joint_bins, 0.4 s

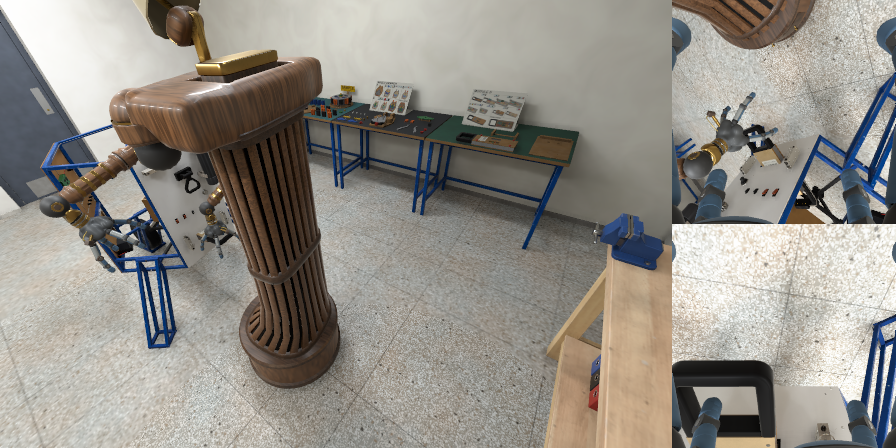R joints 34 48 -121 74 50 -56 20, 539 -110 589, 0 0 -100, 71 70 0, 195, tips 0 -119 174, 119 0 173, 0 119 174, -116 -2 175. L joints -31 80 109 115 -86 -99 -167, 465 353 986, -24 -34 -91, -22 93 -29, 195, tips 0 110 179, 110 0 179, 0 -110 179, -110 0 179. Torso joints 460. Base. Camera -820 718 1759, 41 -68 -61, -88 -46 -7

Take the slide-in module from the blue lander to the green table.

121 137 139 103 154 134 97 255 128 128 128 128 128 128 128 128 128 126 129 127 128 128 128 128 128 128 128 255 128 128 128 128 128 128 128 128 128 128 128 128 128 128 128 128
